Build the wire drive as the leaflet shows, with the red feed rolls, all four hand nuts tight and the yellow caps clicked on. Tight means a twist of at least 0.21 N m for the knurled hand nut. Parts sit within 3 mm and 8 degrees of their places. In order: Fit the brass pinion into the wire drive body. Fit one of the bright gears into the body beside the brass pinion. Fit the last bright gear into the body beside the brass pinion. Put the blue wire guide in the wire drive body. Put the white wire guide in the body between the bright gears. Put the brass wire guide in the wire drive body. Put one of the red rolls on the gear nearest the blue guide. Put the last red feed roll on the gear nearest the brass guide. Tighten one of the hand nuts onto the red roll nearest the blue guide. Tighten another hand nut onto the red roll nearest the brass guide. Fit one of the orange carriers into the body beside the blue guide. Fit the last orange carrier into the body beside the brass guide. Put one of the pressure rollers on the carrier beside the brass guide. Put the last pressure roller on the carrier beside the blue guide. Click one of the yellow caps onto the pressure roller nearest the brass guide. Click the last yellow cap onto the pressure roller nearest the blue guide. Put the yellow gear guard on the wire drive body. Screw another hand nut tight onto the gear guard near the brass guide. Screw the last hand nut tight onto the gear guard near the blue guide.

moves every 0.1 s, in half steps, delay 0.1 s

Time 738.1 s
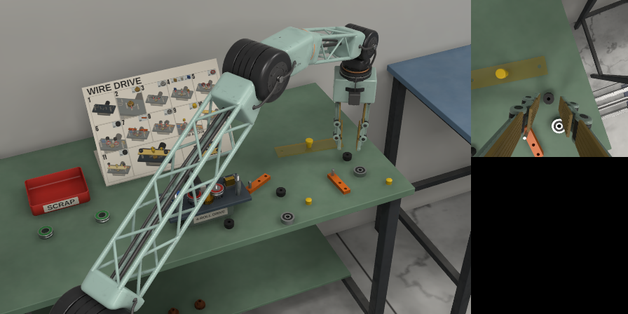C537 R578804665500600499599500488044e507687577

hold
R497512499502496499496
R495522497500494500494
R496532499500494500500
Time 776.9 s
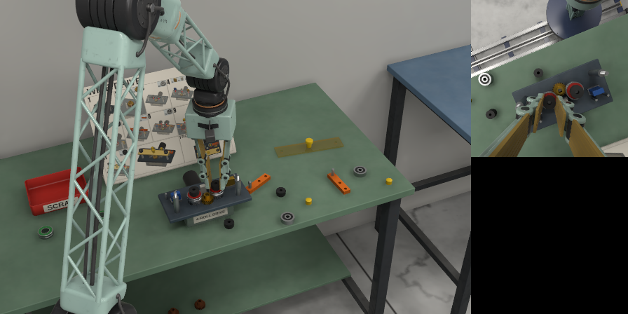C537 R478791609500600500401500515031e445623532

R500500500500494500500
R500500500500464500500
R500500500500434500500
R500500500500420500500
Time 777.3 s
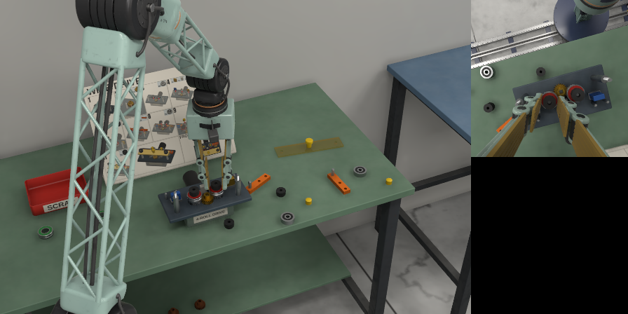C537 R478791609500600500400500497036e445623532

R500500500500416500500
R500500500500416500500
R500500500500416500500
R500500500500418500500
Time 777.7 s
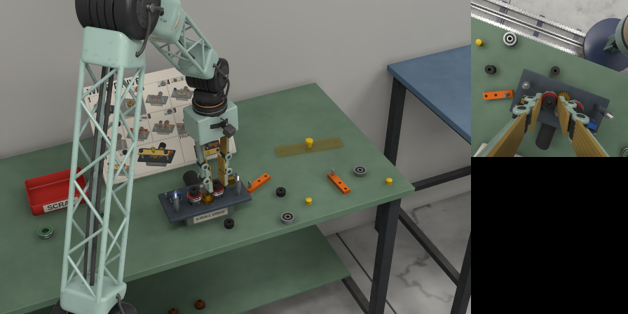C537 R478791609500600500421500439036e445623532

R500500500500418500500
R500500500500418500500
R500500500500416500500
R500500500500418500500
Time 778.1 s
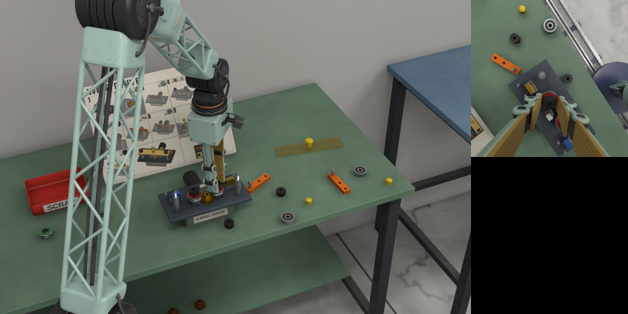C537 R478791609500600500472500404036e445623531

R500500500498418501500
R500500500498418501500
R500502500500418500500
R500500500500418500500
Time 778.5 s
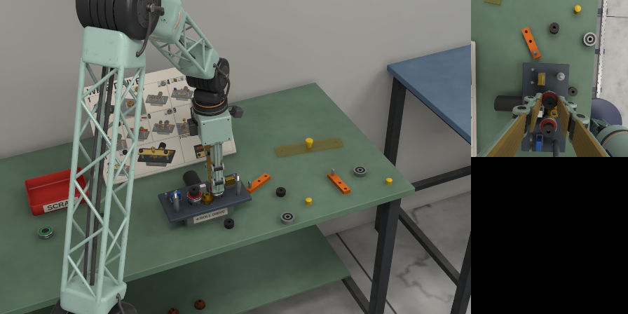C537 R478791609500600500533500406036e446623532

R500500500500416500500
R500500500500416500500
R500500500500418500500
R500500500500418500500
